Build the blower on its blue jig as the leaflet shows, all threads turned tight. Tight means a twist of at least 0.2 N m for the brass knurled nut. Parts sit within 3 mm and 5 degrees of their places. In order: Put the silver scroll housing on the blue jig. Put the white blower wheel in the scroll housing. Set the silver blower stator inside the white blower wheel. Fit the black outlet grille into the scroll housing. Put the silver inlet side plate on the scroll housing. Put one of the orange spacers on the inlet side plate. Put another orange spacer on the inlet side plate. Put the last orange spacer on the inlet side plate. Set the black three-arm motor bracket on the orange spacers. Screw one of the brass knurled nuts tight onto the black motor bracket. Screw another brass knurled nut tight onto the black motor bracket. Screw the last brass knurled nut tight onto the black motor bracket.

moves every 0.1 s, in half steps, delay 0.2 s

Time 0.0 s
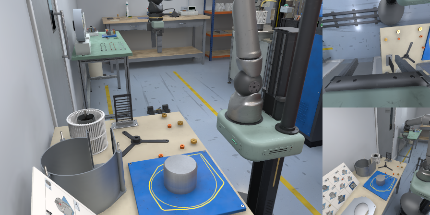C524 R494566556500600500523500403110e574499513

hold
R500496500
R500482500e500482500
R500466500e500464500
R500456500e500456500
R500448500e502458501
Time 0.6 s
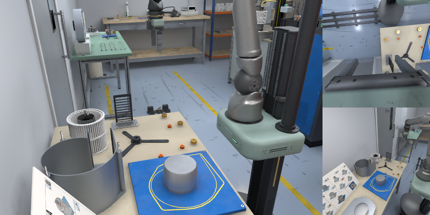C524 R494561556500600500523500403110e574495513

R500450500e500460500
R500458500e500460500
R500464500e500460500
R500462500e500460500
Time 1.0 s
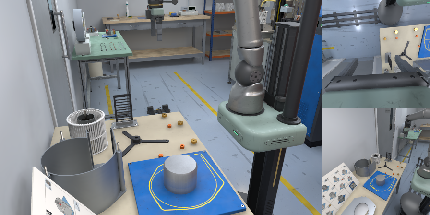C524 R494550556500600500523500403110e574485513

R500464500e500460500
R500476500e498462499
hold
hold
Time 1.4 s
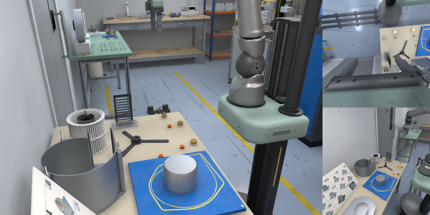C524 R494543556500600500523500403110e574477513

hold
hold
R500498500
hold
B500500505
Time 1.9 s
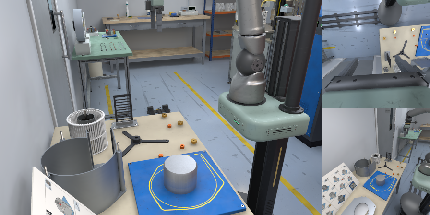C524 R494543556500600500523500403110e574476513

B500499513
B500499521
B500499529
B500498537
B500497544
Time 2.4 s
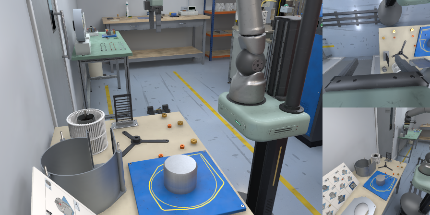C524 R492543551500600500528500404110e573476512

B500497551
B499497558
B499497563
B500496568
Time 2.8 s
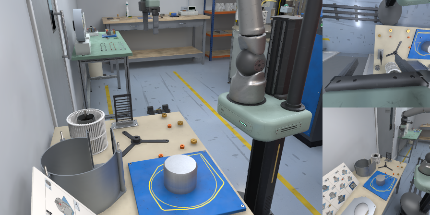C524 R487543536500600500542500409110e574476509

B499496572
B498496575
B498495577
B498495579
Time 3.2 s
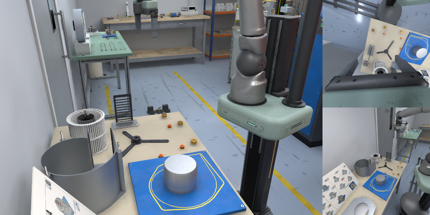C524 R485543513500600500560500420110e575476505

B498496579
B497496580
B497496579
B497496577
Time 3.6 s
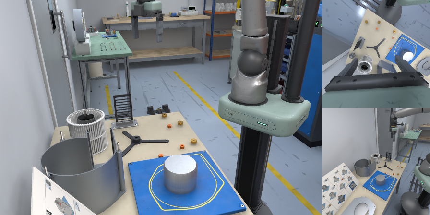C524 R489543487500600500578500438110e578476502

B497497574
B497497570
B497498567
B497498562
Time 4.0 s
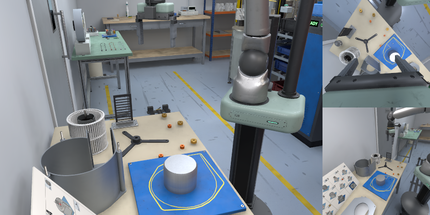C524 R499543465500600500591500458110e582476499

B498498555
B498499549
B498499542
B498499534
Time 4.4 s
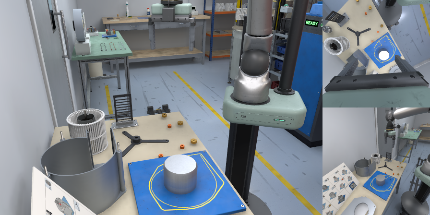C524 R510543448500600500597500475110e586476498

B499499527
B499499519
B499500510
hold
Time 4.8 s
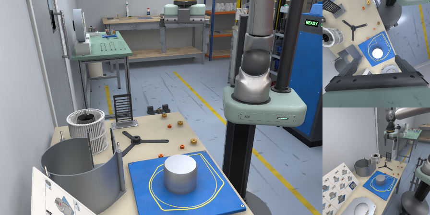C524 R518543441500600500599500485110e587476498

hold
R496486499
R490474497500498500460
R476496491500494500460
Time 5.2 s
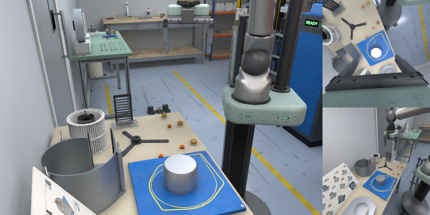C524 R519543440500600500599500486110e587476498

R459528484500492500460
R442558479500488500460
R430576476500484500500
R422586473500484500500
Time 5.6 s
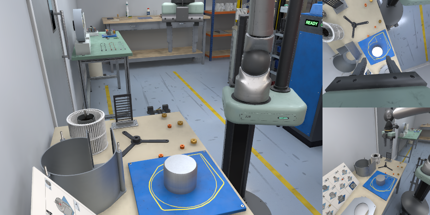C524 R512545437500600500600500491042e583479488

R420588473499484502500
R420586473499482502500
R422586473499482502500
R423586472499484502500
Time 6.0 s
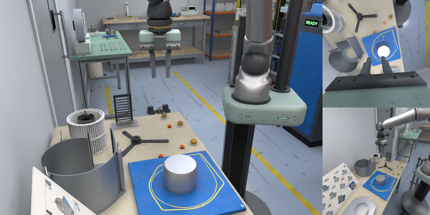C524 R495564431500600500600500504030e571488471

R421586471499484502500
R421586471500482500500
R422586473500482500500
R432578476498486501500
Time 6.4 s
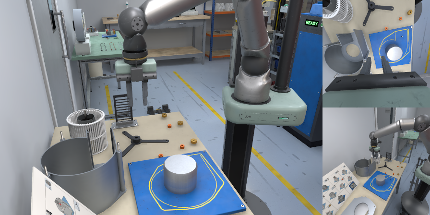C524 R477583425500600501599500517030e554502460

R447566481498490501500
R468550487499492502500
R488536492e489524487
R497516497
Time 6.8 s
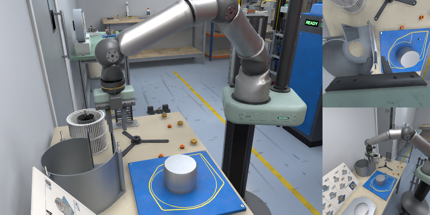C524 R463599421501600501596499527030e542516456

hold
R499500502
hold
R500504500
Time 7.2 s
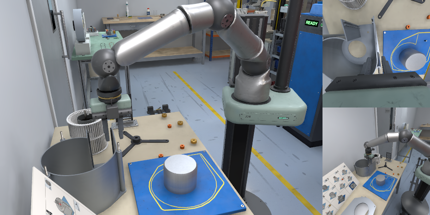C524 R462603420500600500596500528030e542517455

R502524499
R504544499
R502554499
R500552500
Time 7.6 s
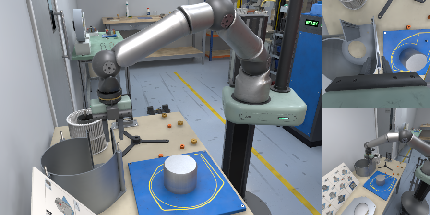C524 R463606420500600500596500528030e541519454

R499546502
R500536500
R500518500
R502506501
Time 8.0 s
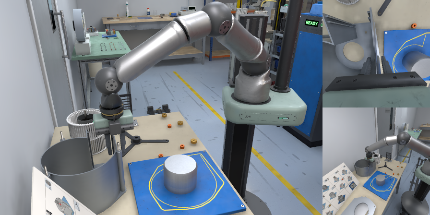C524 R463617420500600500596500528030e539523453

hold
R501500498498500499470
hold
hold
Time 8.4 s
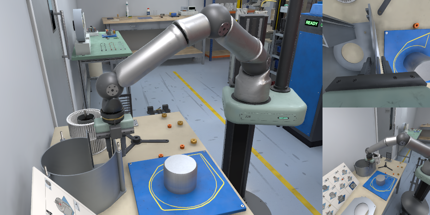C524 R463619420500600500596500528030e539523453

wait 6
R501498498
hold
hold
R508470500500500500500
R519442499
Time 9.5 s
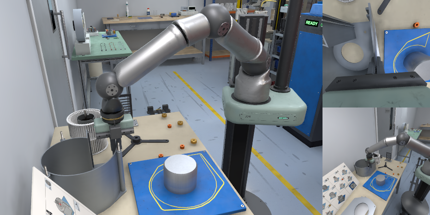C524 R463619420500600500596500528003e539523453

R544420500
R572408502496502507500e582410513
R597412503
R605426503
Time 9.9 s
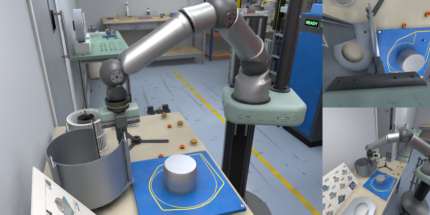C524 R474605421503600501596497527003e548511455

R615444506498500506500
R621458506498502506500
R623472506
R623484506496500505500
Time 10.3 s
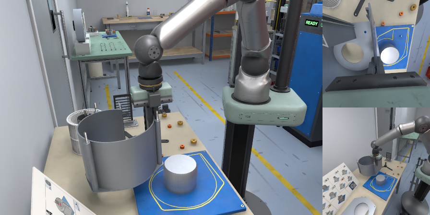C524 R499593422502600501597498525003e568494462

R624488504498502506500
R622486504
R605488505
R584490505496500505500
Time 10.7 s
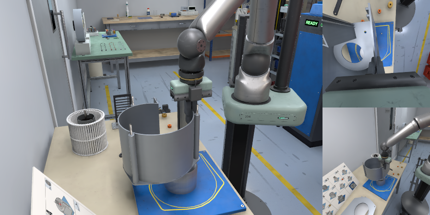C524 R527591423501600501597498524003e584484473

R553498503
R527506500
R509504498
hold
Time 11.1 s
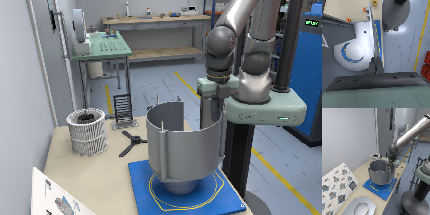C524 R541592424502600500597498524003e588481480

R498494499
R496494499498500508500
R498494499497500510500e512500501
R498494499e512500501
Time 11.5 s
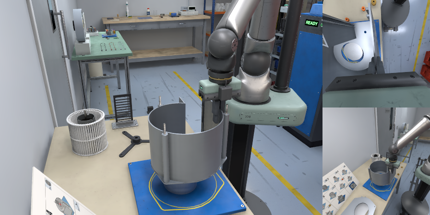C524 R541592424501600501597498523003e589481479

Re501498502
R496494501498500508500
R498494501
hold
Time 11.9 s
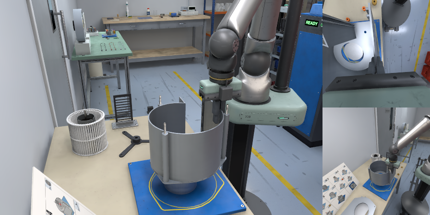C524 R541592424500600500597500524003e590481479

R498504501
R498512501
R498516499
R496516499
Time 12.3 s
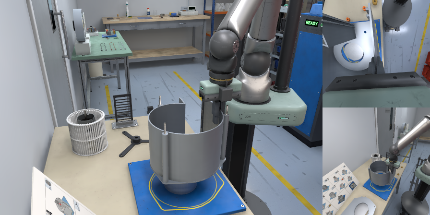C524 R541594424500600500597500524003e590481478

R498518501
R498522499
R498536499
R498548499
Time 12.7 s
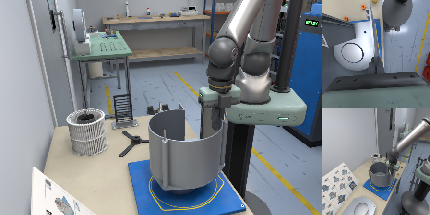C524 R541600424500600500597500524003e589483475

R500542500
R498532501
R498524501
R498520499
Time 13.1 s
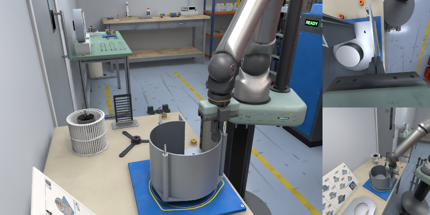C524 R541610424500600500597500524003e586486468

R498518501
R498514499
R500506500
hold
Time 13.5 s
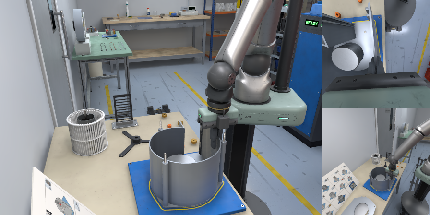C524 R541616424500600500597500524003e585489464

hold
hold
R498502499500500500522
hold
hold
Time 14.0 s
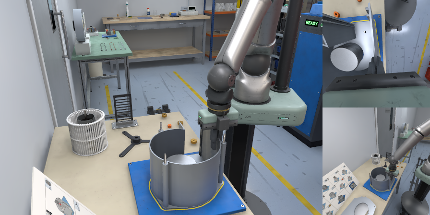C524 R541616424500600500597500524003e584489464

hold
R499500502
hold
hold
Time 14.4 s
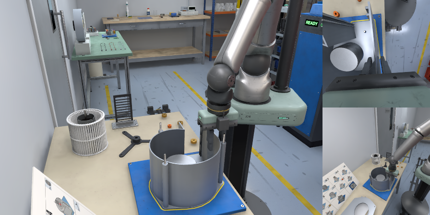C524 R541616424500600499597500524025e584489464

R500474500
R498446499
R491426504
R476420512500500500505
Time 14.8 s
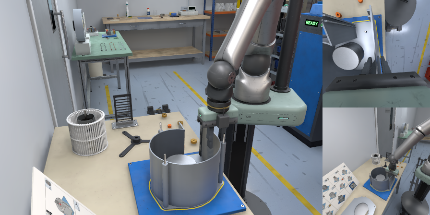C524 R541610424499600499597501524025e586486468

R448434522
R422456534
R405470541e471504498
R399476548
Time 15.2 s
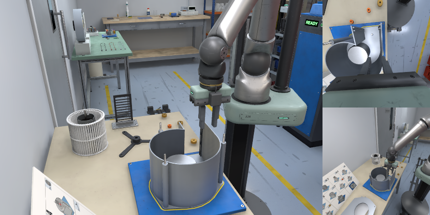C524 R529596429499600499597501523030e584483477

R397482547
R393486546500502500500
R393494546
R395502547
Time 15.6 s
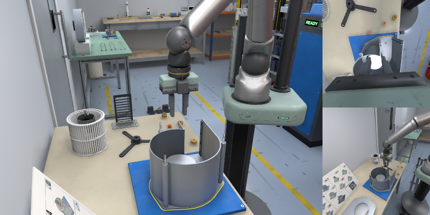C524 R506591439500600499597500523030e575485474

R394508549502500501500
R392508548
R392508548e429542488
R395508547e427546492
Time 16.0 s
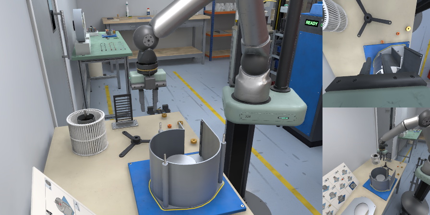C524 R482592450500600500597500523030e560492471

R395508547
R392510548500502500500
R392510548
R395508547
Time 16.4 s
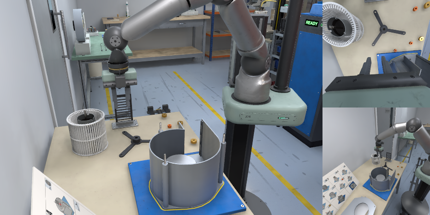C524 R458594460501600500597499522030e542504471

R397508547
R402508545
R417510536
R436510527
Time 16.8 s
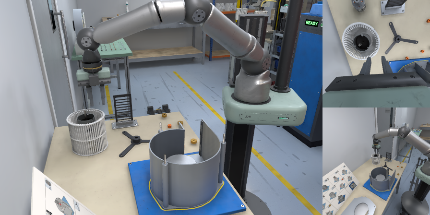C524 R435596471501600500598499522030e523520478

R460518516
R481524507
R496514501
hold
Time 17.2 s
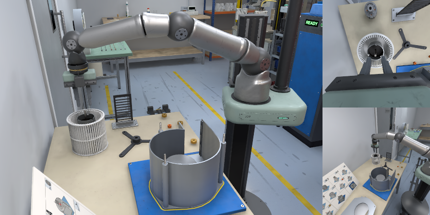C524 R425600475501600500598499522030e515531482

hold
hold
R499524502
R499546502500502500500
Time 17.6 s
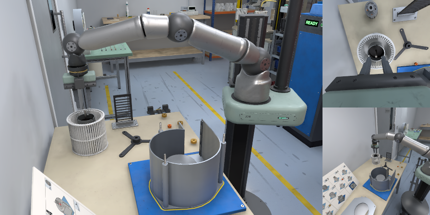C524 R425601475500600500598500522030e515531482

R500550500e497518489
R500538500
R500522500
R500506500
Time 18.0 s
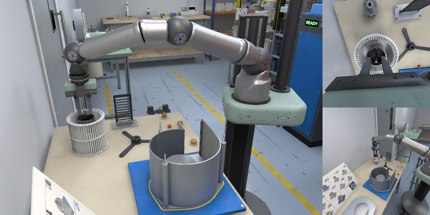C524 R425610475500600500598500521030e514534481

hold
R501498498500500500470
R500500500
hold
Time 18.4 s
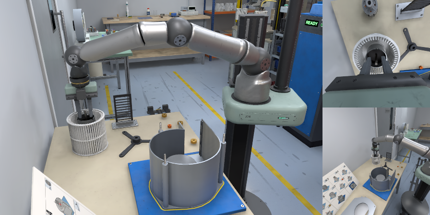C524 R425611475500600500598500521026e514534481

hold
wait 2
R506474495500498500500
R513448489500496500500
R537430473500490500500
